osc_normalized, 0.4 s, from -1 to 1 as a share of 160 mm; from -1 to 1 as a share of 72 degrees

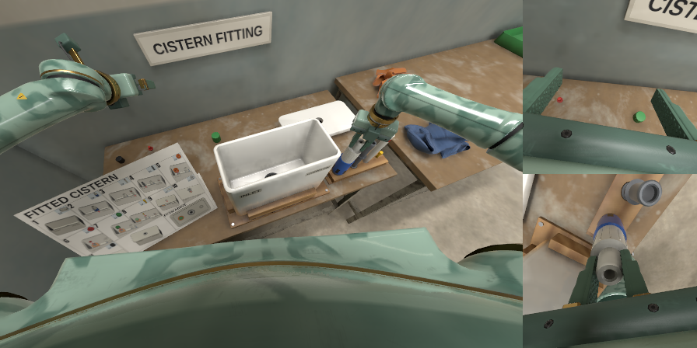R 450 -366 209, 1 0 -100, -50 -86 0, 27. L 588 334 369, 81 13 -57, 16 -99 0, 110. Base. Camera 109 -5 693, 47 -4 -88, -8 -100 0

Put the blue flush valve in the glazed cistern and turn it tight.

[-0.003, 0.005, 0.318, 0.000, 0.000, 0.000, 1.00, 0.000, 0.000, 0.000, 0.000, 0.000, 0.000, -1.00, 0.000, 0.000, 0.000]
